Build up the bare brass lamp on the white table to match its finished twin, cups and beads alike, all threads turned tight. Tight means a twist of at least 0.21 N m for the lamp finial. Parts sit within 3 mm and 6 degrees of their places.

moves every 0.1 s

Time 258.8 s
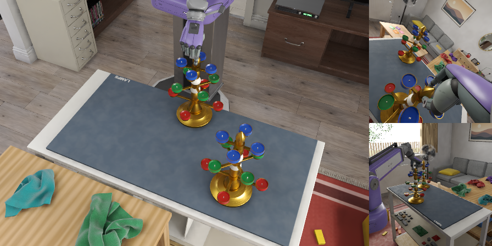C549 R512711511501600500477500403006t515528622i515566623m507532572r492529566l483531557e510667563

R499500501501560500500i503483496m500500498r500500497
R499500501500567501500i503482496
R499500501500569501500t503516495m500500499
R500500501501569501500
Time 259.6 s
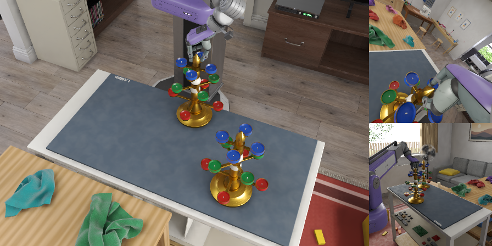C549 R512710511499600499400499498006t515528622i516566623m507532570r492528564l483531557e532665540

hold
Rt501508498i500491499r500500499
R500500501500495499500t499500500i500501500r500500501
R500500501500474499500t500499500r499500500
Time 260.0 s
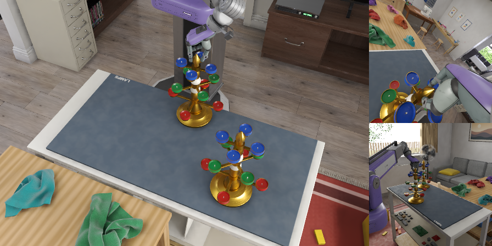C549 R512711511500600500400500494008t515527622i516567623m507532570r492528565l483531557e532665540

R500500501500451499500r500500499
R500499501500435500500t500499500i501500500r500500499
R499499501499432500500t500499500i500501500
R500499501499430500500t500495500i500504500
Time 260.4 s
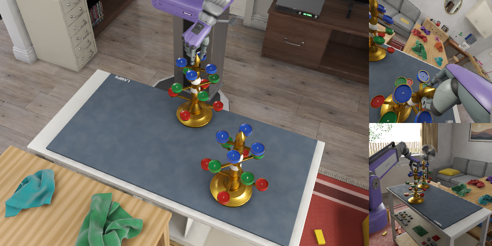C549 R512711511500600501434501425010t515525622i516569623m507532570r492528565l483531557e523666556

R500499501499431499500t500496500
R500499501499430499500t500498500m500500503r500500502l500500502
R499499501498431499500m500500507r499501505l500500506
R499498501498431499500i499500500m500502511l499500510
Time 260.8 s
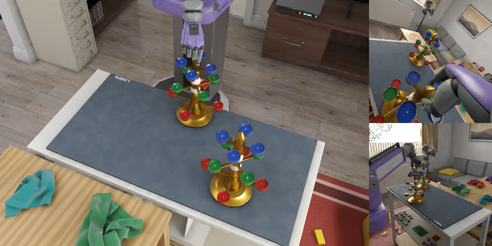C549 R512711511499600502517502401015t515522622i516572623m507532575r492529569l483531560e504667562

R499498501499431499500i499500500m500503508r499503506l499500505
R499498500499431498500m500501505r500502505l500500506
R499498500500435498500m499501503r500501503l501500505
R498498500500455498500m499501503r500501503
